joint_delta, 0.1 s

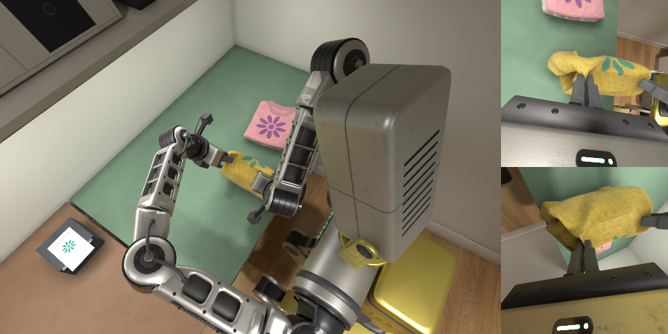R joints 141 -1 -113 127 -70 83 11, 303 -75 933, 42 -47 -78, 90 25 35, 4. L joints 104 13 -103 73 -41 69 -43, 450 -69 932, -27 -52 -81, -96 12 25, 4. Torso joints 300. Base. Camera 137 228 1595, 31 -41 -86, -81 -58 -2

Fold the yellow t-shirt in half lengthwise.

R497491497498499490506497 L499503496505496498499496 B500500500
